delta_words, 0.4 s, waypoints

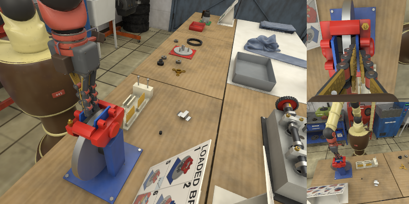R -156 326 348, 1 100 -1, -92 2 39, 5. Base. Camera 605, 4 65 76, 100 -7 0

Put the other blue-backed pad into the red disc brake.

R right 1 down 3 tipaway 0 open 15 B500500500
